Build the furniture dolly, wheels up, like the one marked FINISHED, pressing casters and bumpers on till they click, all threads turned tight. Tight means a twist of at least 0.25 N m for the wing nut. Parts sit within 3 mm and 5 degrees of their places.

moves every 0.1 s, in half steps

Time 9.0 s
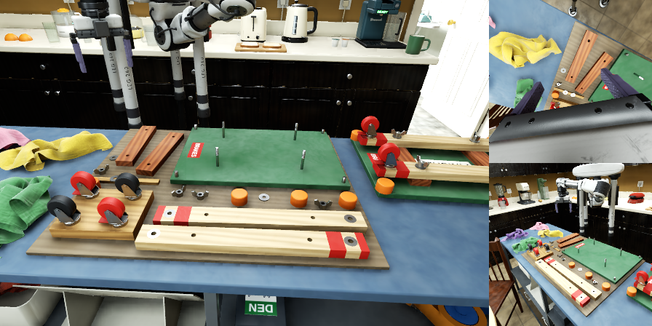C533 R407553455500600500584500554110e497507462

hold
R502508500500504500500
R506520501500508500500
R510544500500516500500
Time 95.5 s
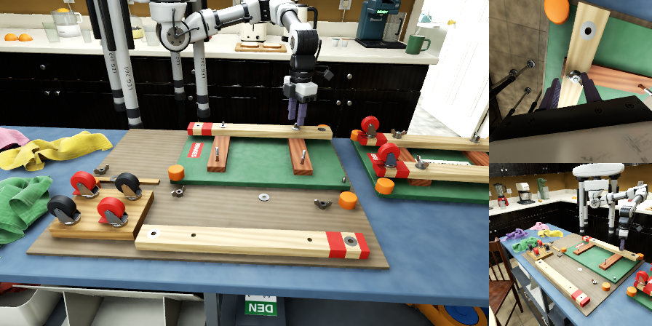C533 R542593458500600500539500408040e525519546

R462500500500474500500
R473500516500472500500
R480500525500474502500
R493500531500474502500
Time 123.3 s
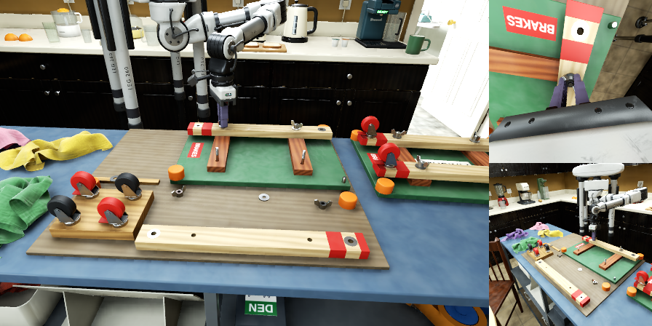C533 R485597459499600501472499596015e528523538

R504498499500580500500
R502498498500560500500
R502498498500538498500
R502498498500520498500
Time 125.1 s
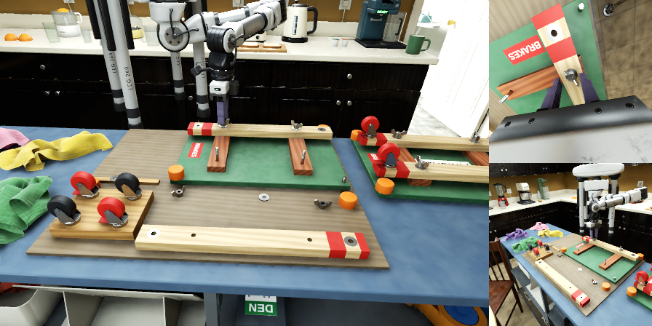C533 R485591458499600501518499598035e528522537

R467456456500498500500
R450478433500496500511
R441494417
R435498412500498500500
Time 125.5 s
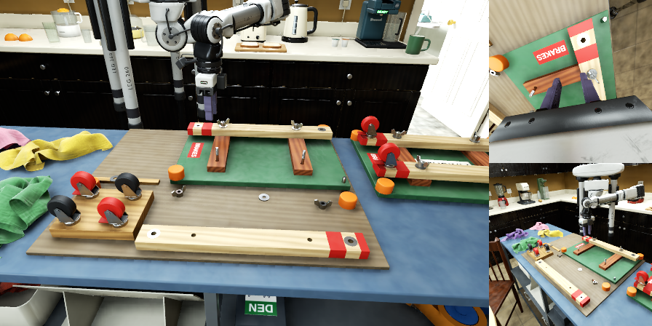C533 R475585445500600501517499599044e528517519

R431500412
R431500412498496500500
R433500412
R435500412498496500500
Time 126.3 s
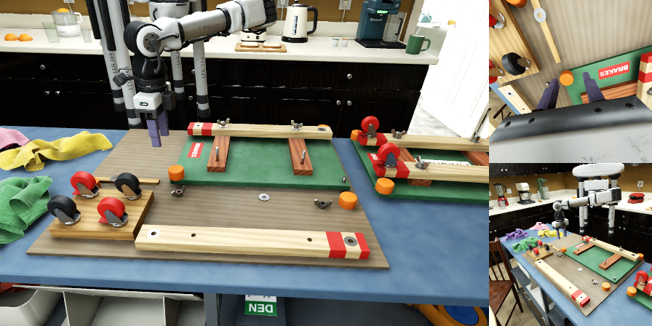C533 R447585408500600502512498599046e510517471

R433500412498496502500
R433500412
R436500410498496500500
R436500410
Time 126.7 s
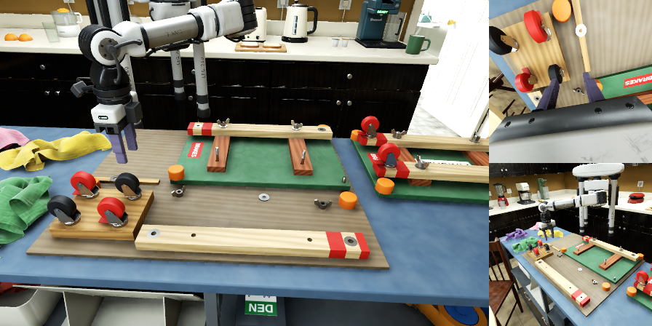C533 R434585391499600501510499600046e495520455

R436500410498496500500
R435500412
R439504417500498500500
R444510424500498500500
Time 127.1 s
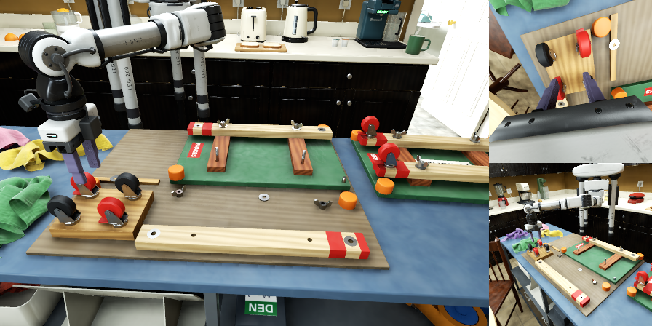C533 R420585373500600501507499600046e474524442

R459510443498498500500
R476508464498498500500
R491502480
hold
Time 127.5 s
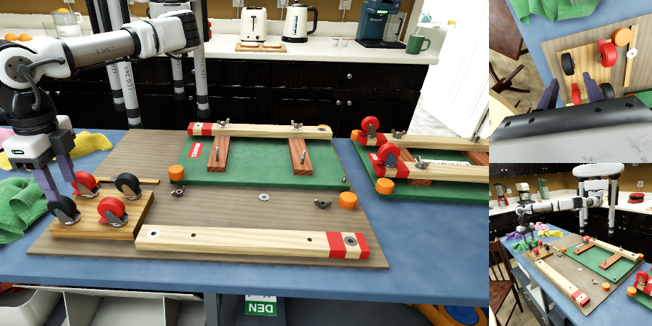C533 R412586362500600502505498600046e462527437

hold
hold
hold
R502510500498500500500
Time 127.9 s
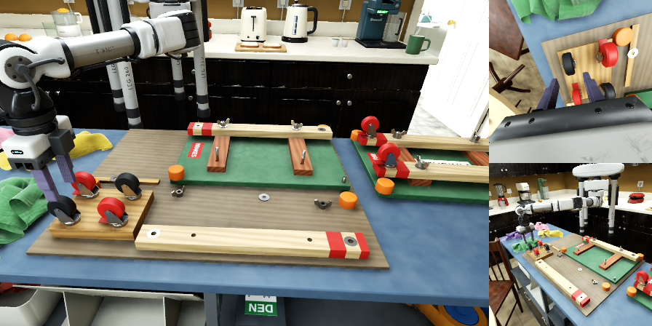C533 R412586362500600501505499600046e462527437

R502522500498500502500
R502540500498500502500
R500552500
R498558500
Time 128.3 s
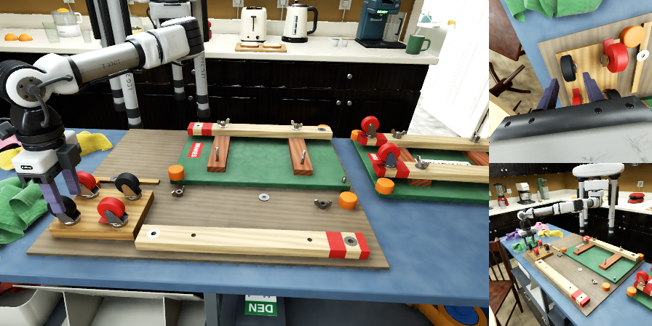C533 R413595362499600500505500600046e464530437

R500556500
R500544502
R500528500
R500512500
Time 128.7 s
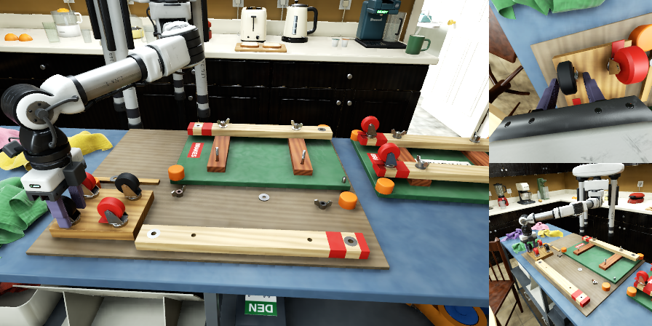C533 R412604362499600500505500600046e464535437

R500504500
hold
R500500500500500500460
R500500500500500500460
R500500500500500500460
hold
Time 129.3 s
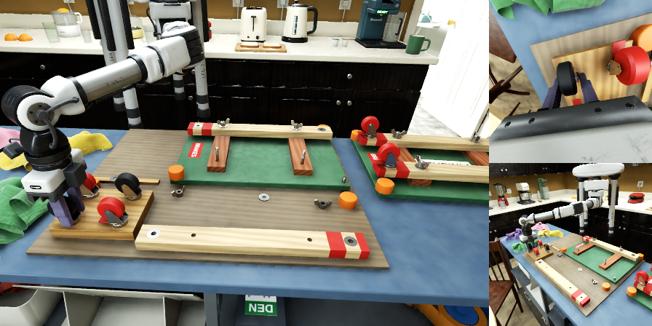C533 R412604362499600500505501600027e464535437

R500498500500500500466
hold
hold
R500500500
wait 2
R500486500
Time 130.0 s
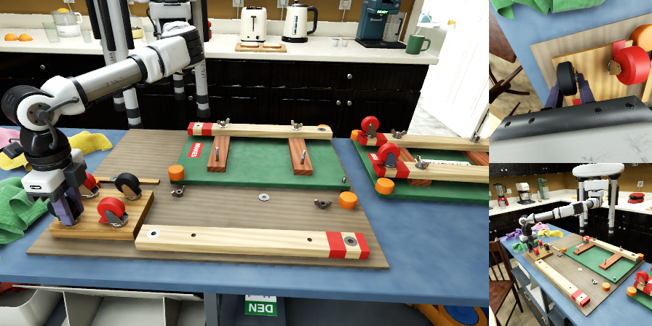C533 R412604362499600500505500600026e464535437

R500468500
R500438500
R500416502
R507404505
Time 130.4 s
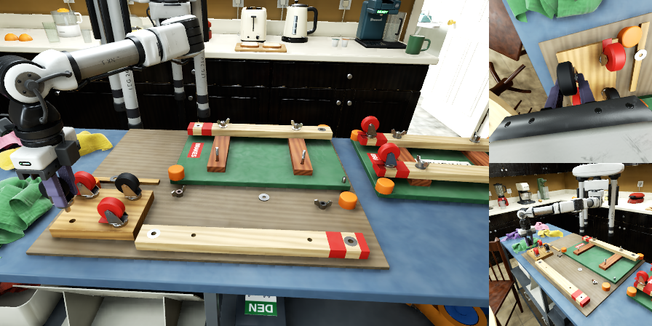C533 R413590362499600499505501600026e464529437

R518408511
R540434525
R565462539
R583484550
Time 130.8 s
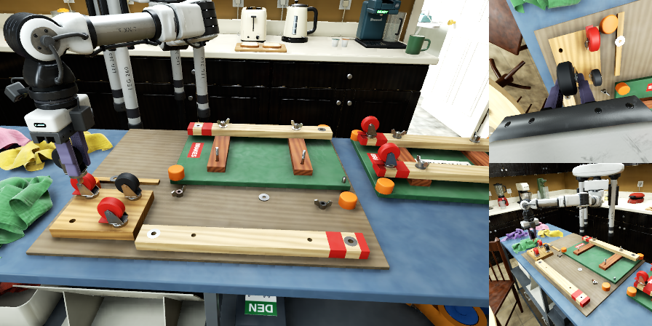C533 R423577368499600499506501600026e473521442

R590494555
R594498556
R596500556
R594502558
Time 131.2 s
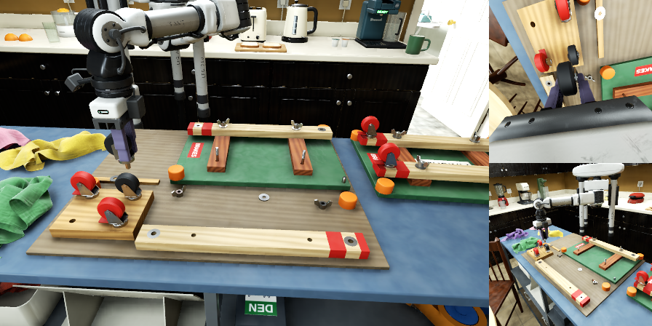C533 R440577379499600499505501600026e493518454

R594500558
R594500558
R594500558
R594500556
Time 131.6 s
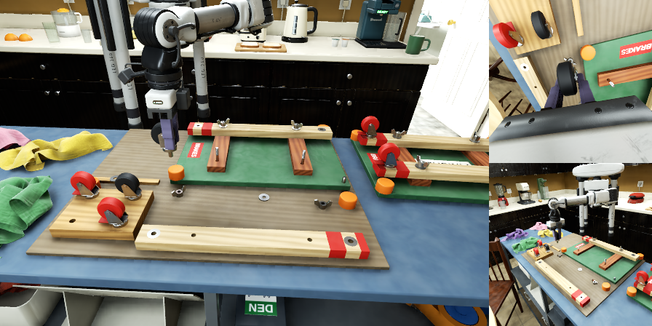C533 R463577392499600499505501600026e509517469

R594498556
R592500558
R592500558
R594500556
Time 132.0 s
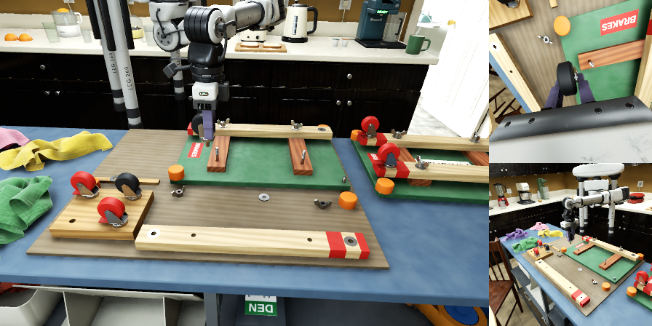C533 R482577405499600499505501600026e519517486

R594498556500500498500
R594500556
R594500558
R594500558
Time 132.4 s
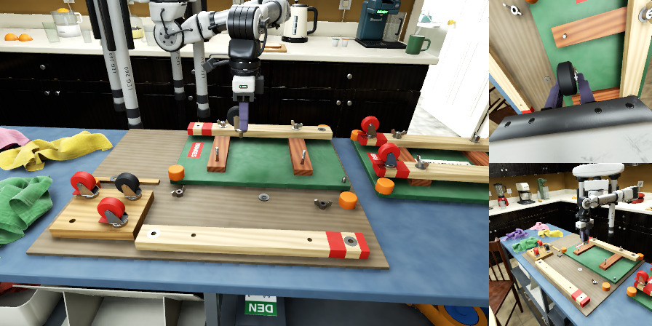C533 R500577415500600499505501600026e525518503

R592500558500500502500
R592500558
R594498558
R594498558
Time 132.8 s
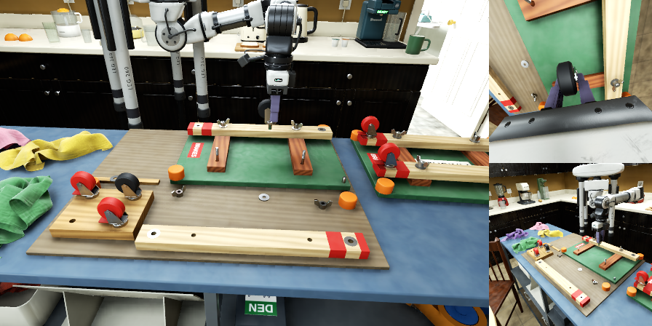C533 R522577429499600498506502600026e528520519

R594500558
R594500556
R592500556
R592500556
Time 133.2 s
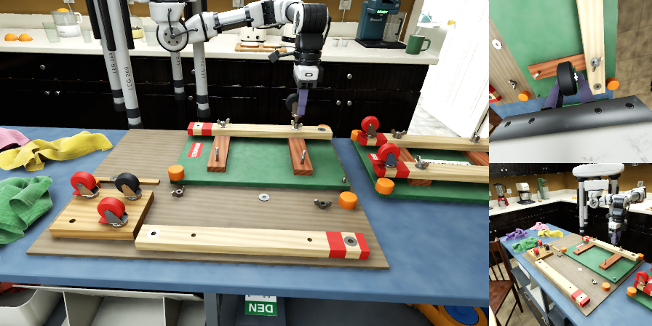C533 R540577439499600498506502600026e528522531

R594500558
R590504555
R581514550
R561536538
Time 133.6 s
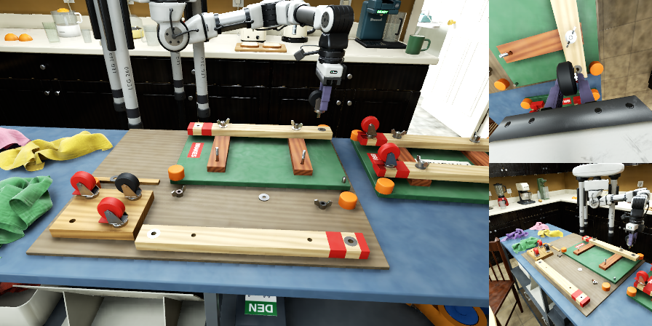C533 R560579452499600498505502600026e528524537

R540556527
R520554513
R506536503
R500516498
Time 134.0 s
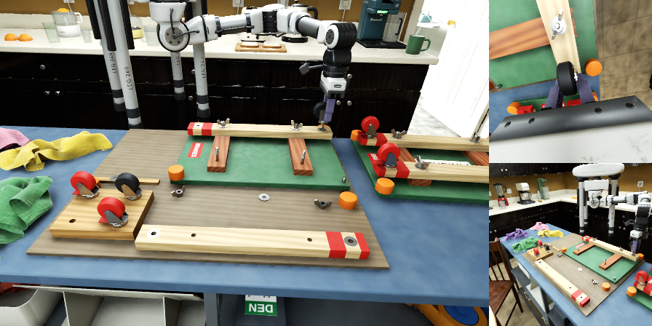C533 R564589454499600498505502600026e529529539

hold
R500500500
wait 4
R498500500502500500500
hold
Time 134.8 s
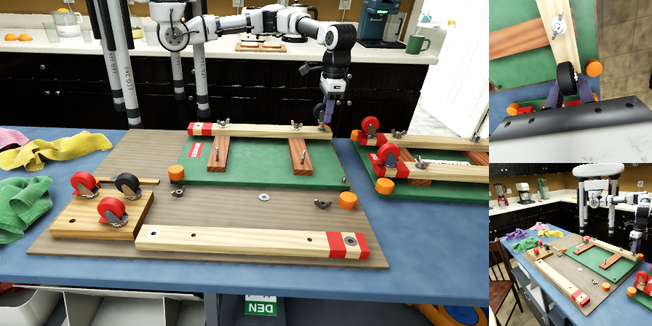C533 R564590454499600499505501600026e529530539

R498504500502500502500
R500508500
R500512500
R500512500
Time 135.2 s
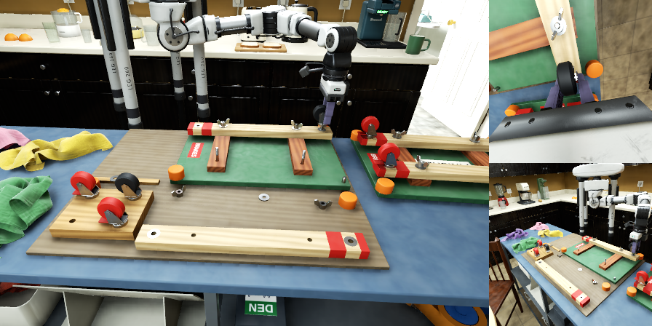C533 R564591454498600499505501600026e529530538

R498510500
R498504500500500500500
hold
hold
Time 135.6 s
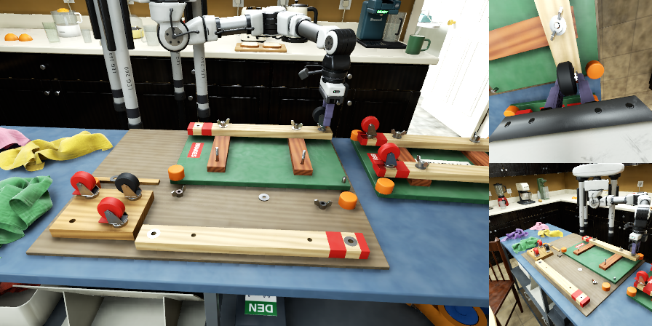C533 R564592454499600499505501600026e529531538

R498508502
R498516502
R498524500
R498526500
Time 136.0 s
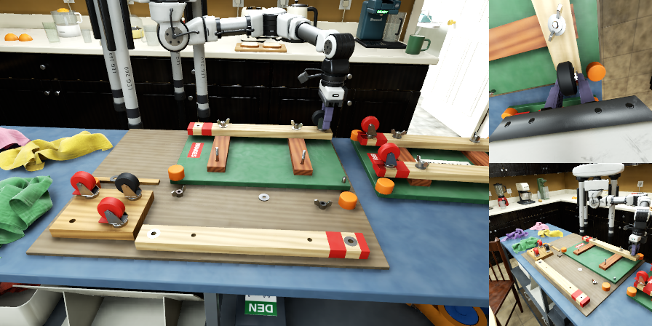C533 R564595454499600499505501600026e529532538

R498526500
R498534500
hold
R498534500
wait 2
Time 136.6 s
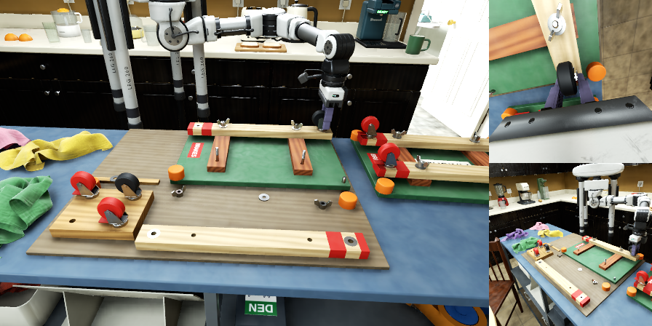C533 R564595454499600499505501600026e529533538

R498524500
R498514500
R498504500
R498496500
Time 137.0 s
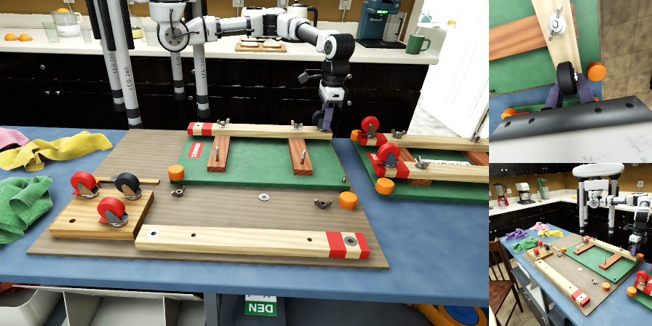C533 R564595454499600499505501600026e529532538

hold
hold
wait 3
R498496500500500502520
hold
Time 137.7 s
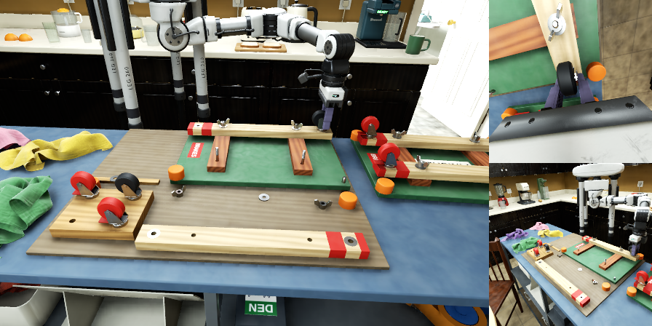C533 R564595454499600499505501600026e529532538

hold
hold
hold
hold
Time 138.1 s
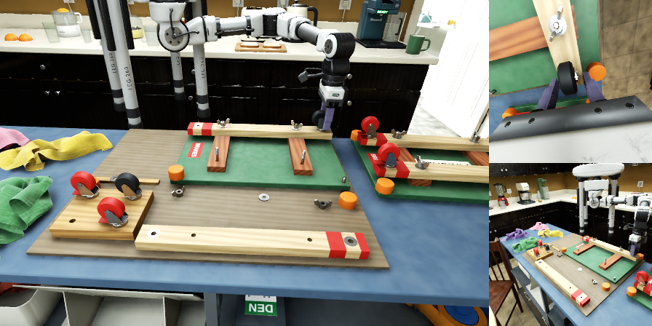C533 R564595454498600499505501600046e529532538

hold
hold
R500492500
R500480500
R500458500
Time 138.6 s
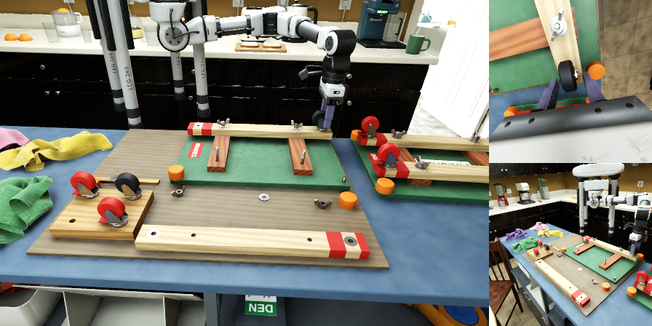C533 R564592454498600499505501600046e529531538

R500440502
R500432502
R500436500
R500452498
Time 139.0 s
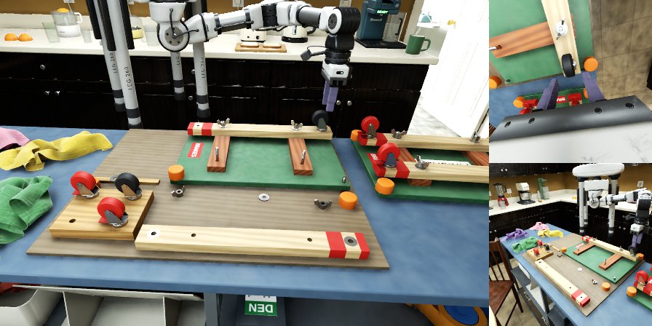C533 R564578454498600499505501600046e528525538

R500468498
R500486500
hold
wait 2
B501502499
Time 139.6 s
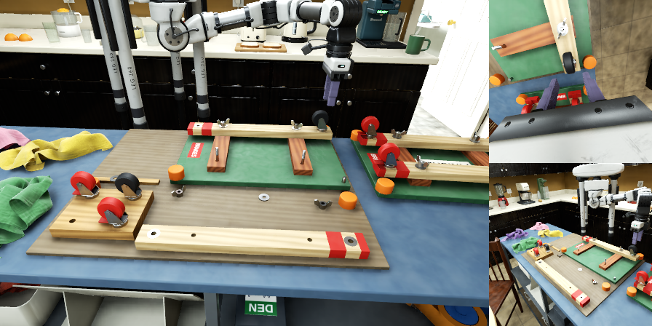C533 R564575454498600499505501600046e528523538

B503506497
B505511494
B507515492
B509519490
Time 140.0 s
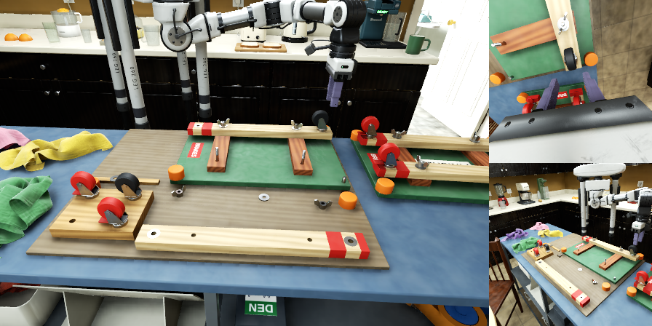C533 R566575452498600499507501600046e532523536

B511523488
B512526486
B514530484
B516533482
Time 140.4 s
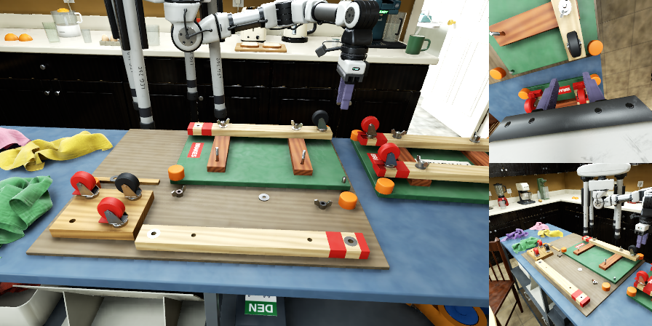C533 R572575448498600499510501599046e542523533

B518536480
B518538479
B519540479
B520542478
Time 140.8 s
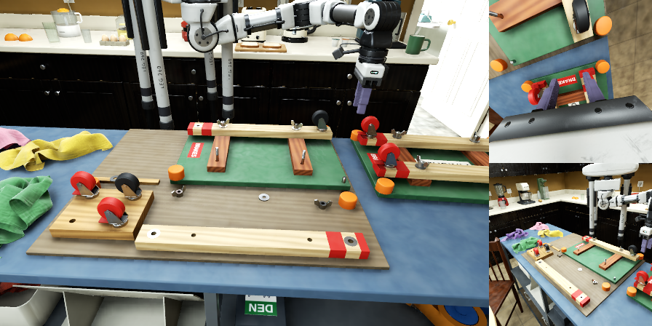C533 R583575440498600499517501599046e557523527

B521543477
B522544476
B522544476
B522545476
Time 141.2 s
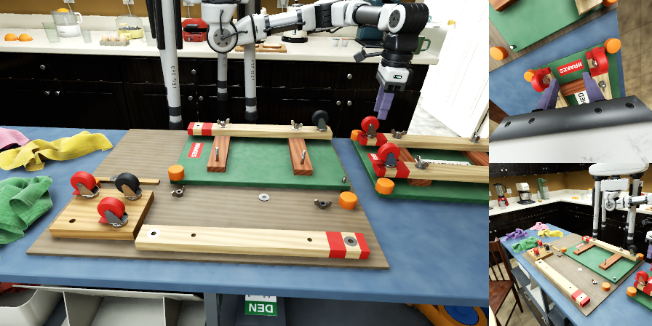C533 R594575430498600499524501597046e574523519

B521544476
B521543476
B521542477
B520541478
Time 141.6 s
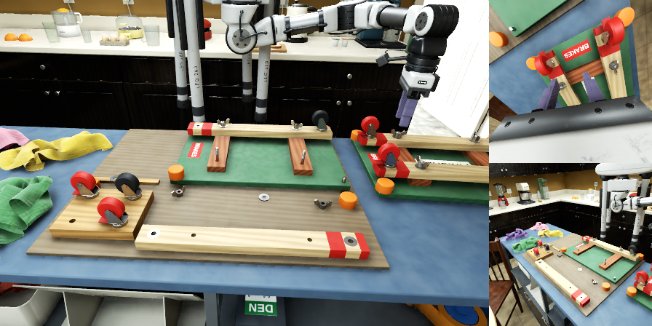C533 R603575421498600499530501595046e590523509

B519539479
B517536481
B516533482
B514530484
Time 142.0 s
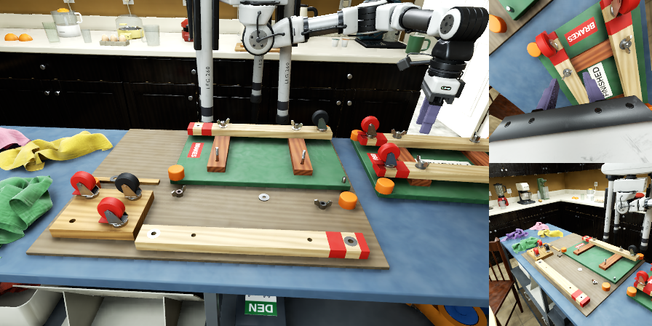C533 R612575410498600499536501593046e603523501

B513527485
B511523488
B509519490
B507515492
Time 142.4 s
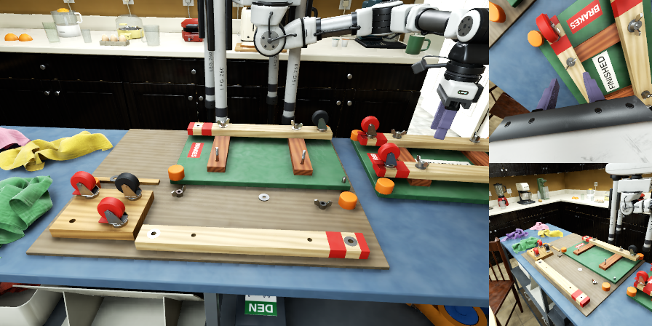C533 R617576404498600500540501592046e611523495

B505511494
B503507496
hold
hold
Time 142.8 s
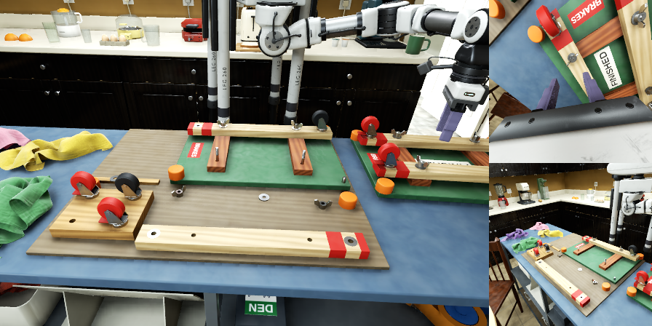C533 R618576402498600500541501591046e614523493

R498500500
R489500494
R474502488500498500500
R447502477500496500500
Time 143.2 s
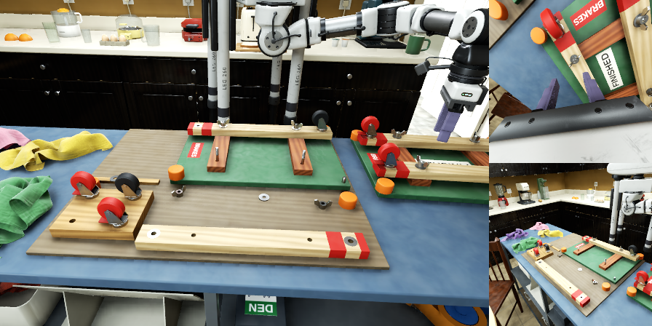C533 R615576401498600500540501592046e614523492

R424502469500494500517
R409504463500492500500
R403504460500490500500
R402504457500490500500
